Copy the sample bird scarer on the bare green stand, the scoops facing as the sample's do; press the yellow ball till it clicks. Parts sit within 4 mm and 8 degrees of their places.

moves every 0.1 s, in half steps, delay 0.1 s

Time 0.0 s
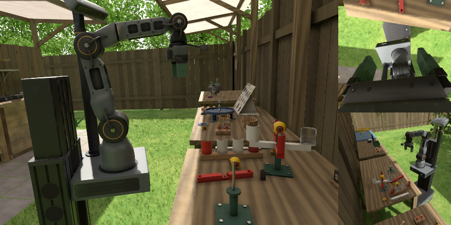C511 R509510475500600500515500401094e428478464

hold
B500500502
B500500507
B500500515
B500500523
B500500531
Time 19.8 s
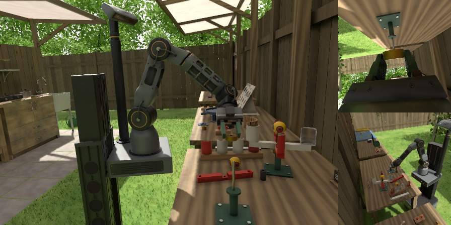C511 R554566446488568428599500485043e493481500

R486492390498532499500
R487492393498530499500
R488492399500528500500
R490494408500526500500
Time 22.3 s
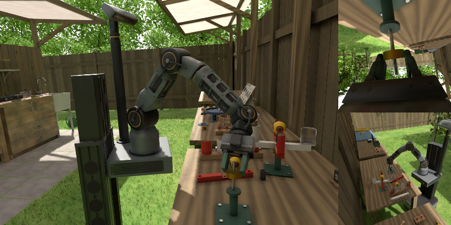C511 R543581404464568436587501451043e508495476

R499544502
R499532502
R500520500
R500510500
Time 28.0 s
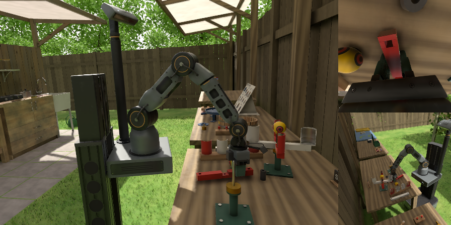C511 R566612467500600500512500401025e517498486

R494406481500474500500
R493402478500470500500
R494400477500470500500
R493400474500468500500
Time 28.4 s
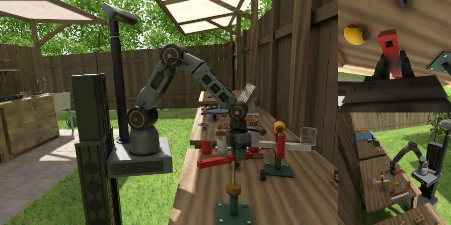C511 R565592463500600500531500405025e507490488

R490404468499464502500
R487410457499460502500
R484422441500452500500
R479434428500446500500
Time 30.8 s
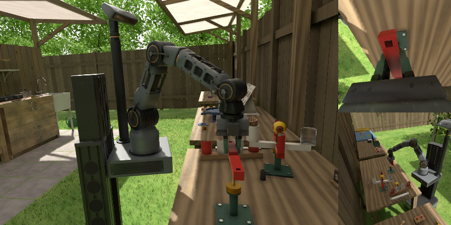C511 R546570421500600501599500483025e494487477

R500534500
R500546500
R500554500
R499554502
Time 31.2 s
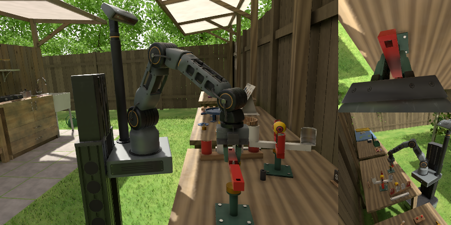C511 R546578420500600501599501483025e495489475

R499548502
R500542500
R500530500
R500520500
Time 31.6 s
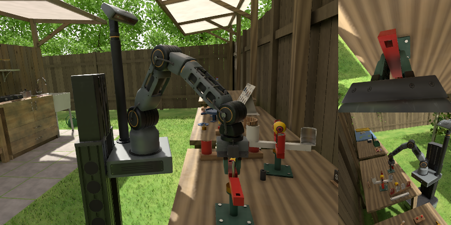C511 R546588421500600501599501483025e498492472

hold
R499504502
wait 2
R502504501503500499514
hold
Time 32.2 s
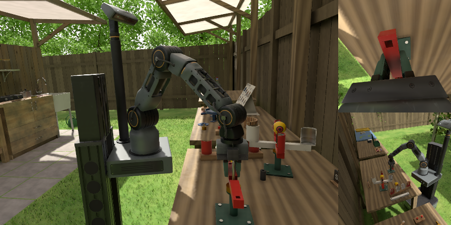C511 R546590421500600500599500483025e499492471

hold
hold
hold
hold
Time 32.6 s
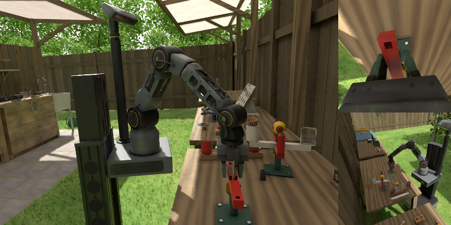C511 R547590421500600501599500483039e499493471

hold
hold
R500480500
R500458500
R500432504
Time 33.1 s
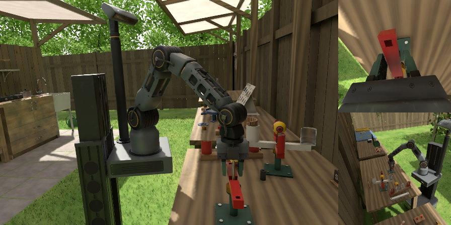C511 R547588421500600501599500483039e499492471

R502422513500498500500
R510434546500490500500
R517458584500484500500
R522476604499478502500
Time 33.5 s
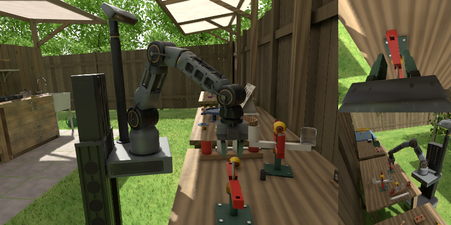C511 R548574427500600501599500488039e494487478

R521484609500474500500
R523494610502470501500
R522500611502466501500
R522506611500464500500
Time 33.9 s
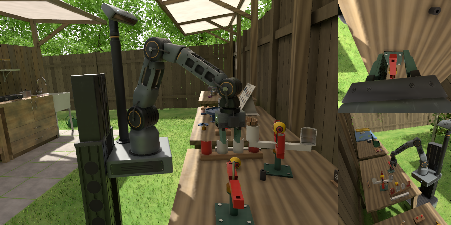C511 R553571450499600500600500508039e491482489

R521512609501462498500
R522516607503462499500
R523518605502462501500
R522518607502460501500
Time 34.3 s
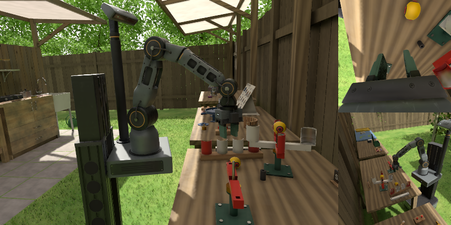C511 R557573472500600500594500534039e489480497

R521518606500460500500
R522518604501460498500
R522518604503460499500
R522518604502462501500
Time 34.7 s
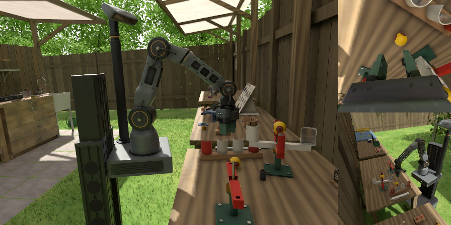C511 R562577494500600500580500560039e491481502

R522518607502462501500
R522518607500460500500
R522520604501460498500
R521524602503462499500
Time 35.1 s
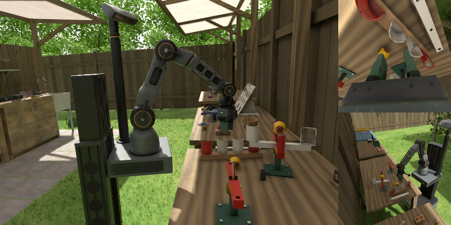C511 R566580516499600499560501580039e497483508

R521532597502462501500
R519550587500460500500
R516570576500462500500
R510586553503466499500
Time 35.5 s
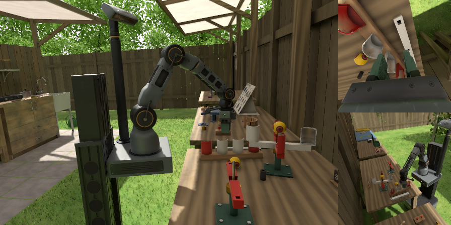C511 R571588536499600499535501594039e505487516

R508592532503472499500
R504576514502482501500
R503552504500490500500
R500526500
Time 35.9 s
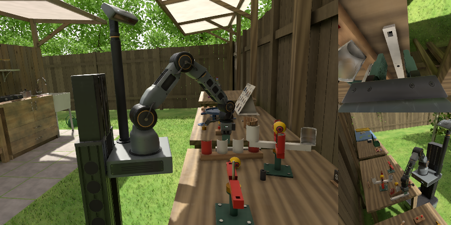C511 R572605542498600500519500598039e515495522

hold
hold
hold
R501510498
R499522497
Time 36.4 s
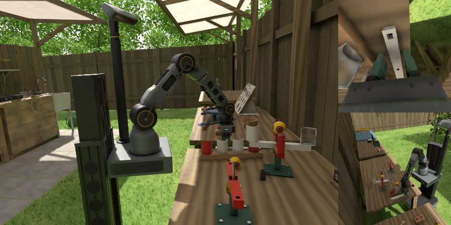C511 R572607542499600500517500598039e517497523

R499532497
R499536497500500500460
R501534498
R500526500
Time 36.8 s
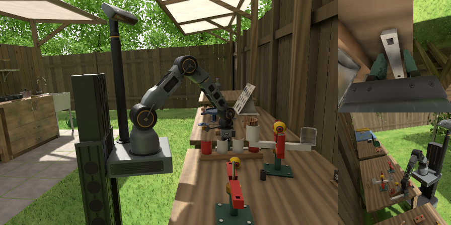C511 R572614541499600500517500598039e520500524

R500512500
R500504500
hold
hold
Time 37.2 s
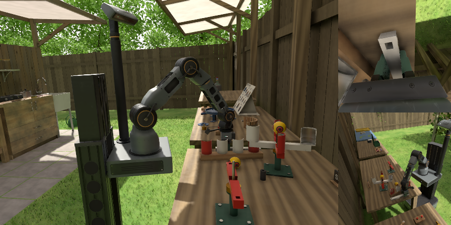C511 R572616541499600500517500598026e521502524

hold
hold
R500482500
R500458500
R500428500
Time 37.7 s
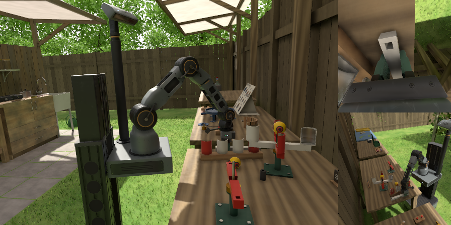C511 R572614541499600500517500598025e521501524

R500408500
R500394500
R501390498
R501388498
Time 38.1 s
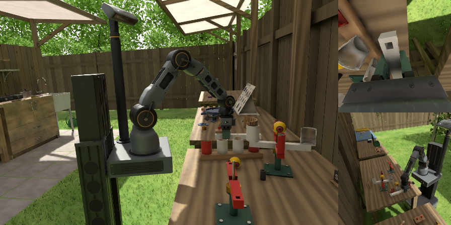C511 R572594541499600500517500598025e512493521

R502388496500504500500
R500392482500516500500
R498400465500532500500
R494420443500550500500
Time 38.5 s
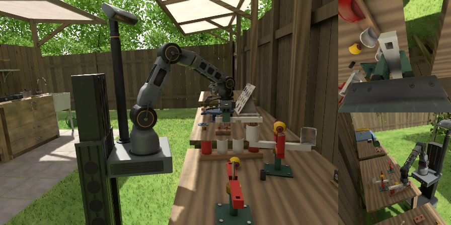C511 R572571539499600500525500597025e501485517

R494442426500564500500
R494466418500570500500
R492482417499572502500
R492490417499572502500
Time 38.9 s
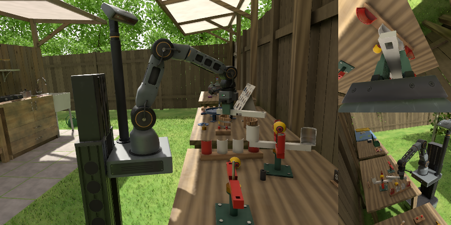C511 R570560523500600501566500575025e493481511

R494494418498572499500
R492496417498572499500
R492494417500570500500
R494494418500570500500
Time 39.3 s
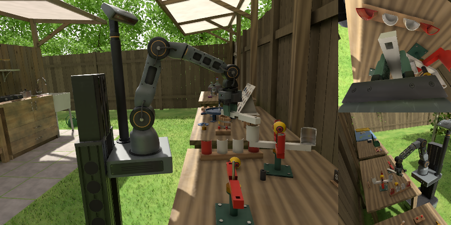C511 R568559506500600501595500531025e490480506

R494494418497572501500
R491494418497572501500
R491494418500572500500
R492494417500572500500
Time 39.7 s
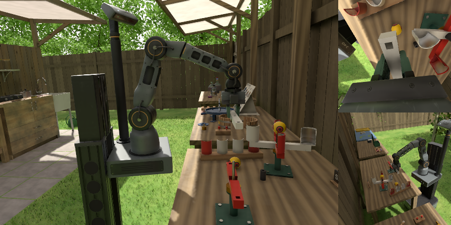C511 R567558489500600501598500479025e488480502

R492494417499570502500
R492494417497570501500
R491494418498572499500
R494494418498572499500
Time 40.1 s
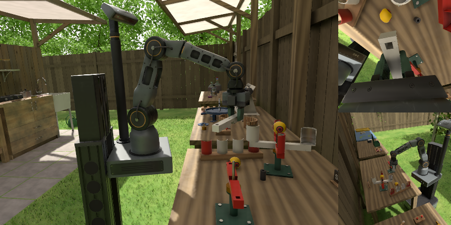C511 R565556471500600501574500433025e489480498

R494494418500572500500
R491496414500572500500
R490498408499570502500
R489504401499566502500
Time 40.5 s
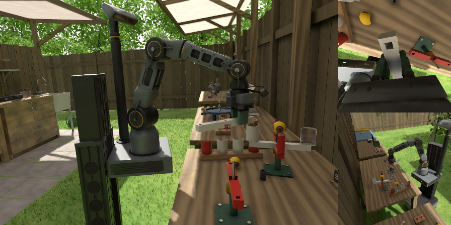C511 R563555453501600501529501404025e491482493

R491512393500562500500
R489522392498550499500
R490530395497534501500
R491536402499520502500
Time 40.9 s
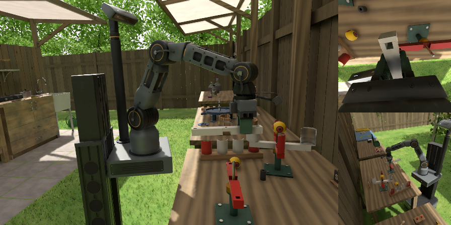C511 R561559431501600500489500401025e496486483

R492538409500508500500
R494532431
R497522455
R498510478
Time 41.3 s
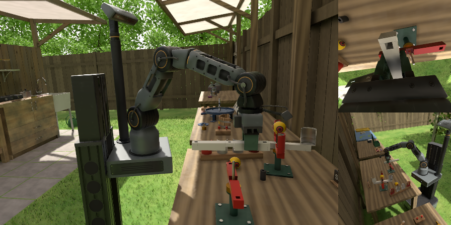C511 R559566414501600501482501402025e501493472

hold
hold
hold
hold
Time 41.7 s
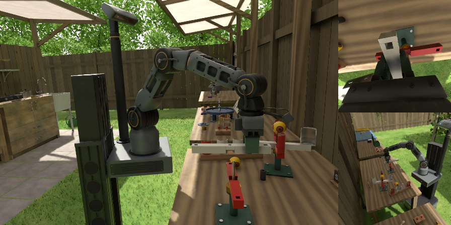C511 R559567412501600500483500401025e501494470

hold
R501502485
R503506468
R502508458
R502508458
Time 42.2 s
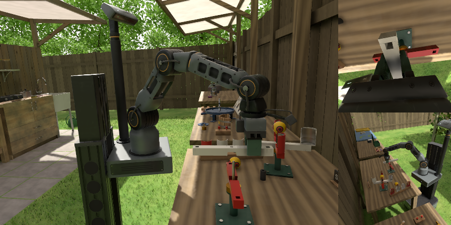C511 R559567408501600500483500401025e502496468

R501510473
R499514488
R499514497
R500518500
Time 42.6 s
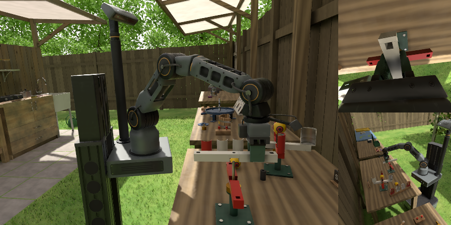C511 R559570403501600500483500401025e504500464

R500530500
R500544500
R500552500
R500556500
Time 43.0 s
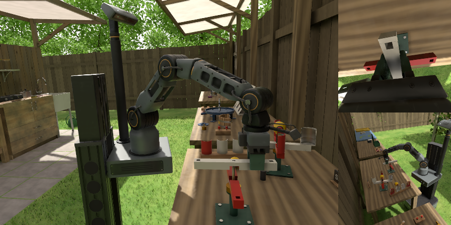C511 R559577403501600500483500401025e505501463

R502556501
R502548501
R502536501
R502524501
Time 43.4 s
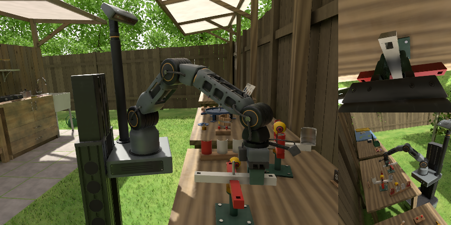C511 R559587403500600500483500401026e507505461

hold
R502522501
hold
hold
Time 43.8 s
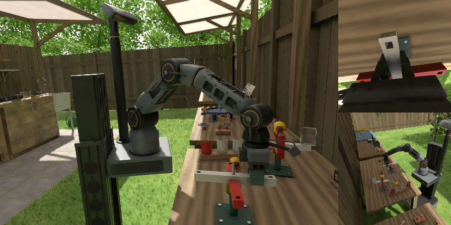C511 R559588403499600499483499401026e508505461

R502506501
R502490501
R502474501
R502458501
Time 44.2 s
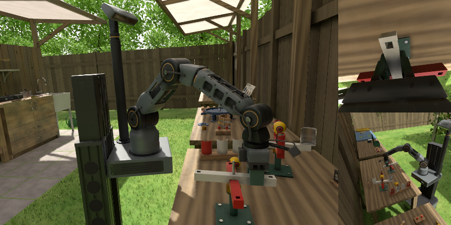C511 R559587403500600500483500401026e507505461

R502452501
R500454500
R500454500
R500454500
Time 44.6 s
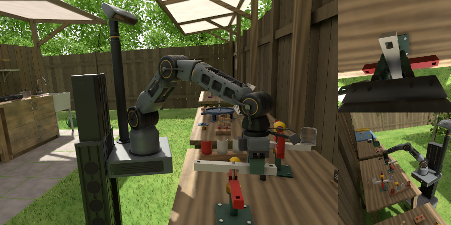C511 R559578403501600500483500401026e505502463

R500456500
R499458497
R493466492
R484476483
